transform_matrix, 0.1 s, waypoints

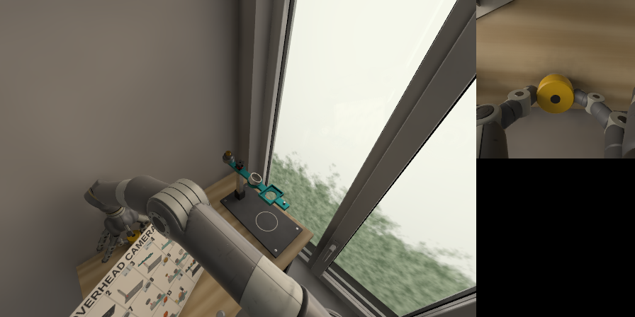R 404 631 49, 0 0 -100, -71 71 0, 46, tips 0 -36 176, 30 116 164, 0 33 177, -30 120 161. Base. Camera 25 163 831, 76 5 -65, 7 -100 0
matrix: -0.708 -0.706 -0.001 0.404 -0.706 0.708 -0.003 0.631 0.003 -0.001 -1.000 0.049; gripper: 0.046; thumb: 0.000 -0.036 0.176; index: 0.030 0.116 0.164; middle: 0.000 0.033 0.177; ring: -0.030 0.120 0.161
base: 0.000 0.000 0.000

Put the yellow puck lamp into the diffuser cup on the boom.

matrix: -0.708 -0.706 -0.001 0.404 -0.706 0.708 -0.003 0.629 0.003 -0.002 -1.000 0.064; gripper: 0.031; thumb: 0.000 -0.017 0.170; index: 0.030 0.109 0.169; middle: 0.000 0.005 0.168; ring: -0.030 0.109 0.168
base: 0.000 0.000 -0.001
